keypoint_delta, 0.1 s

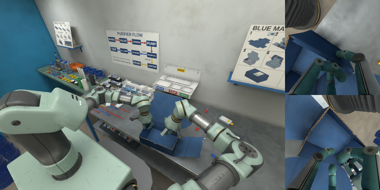R 99 666 499, -28 95 14, -91 -31 29, 9, tips 0 0 147, 16 9 109, -16 9 109. L -25 720 588, 4 100 4, -62 -1 78, 17, tips 0 18 143, -18 10 95, -2 -11 145. Base. Camera 784, -5 59 80, 100 8 0

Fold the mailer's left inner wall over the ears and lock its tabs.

R489543516460489512458474514t500501500i500500500m500500500 L500500500510500489491500512t500490495i500501500m502512496 B500500500
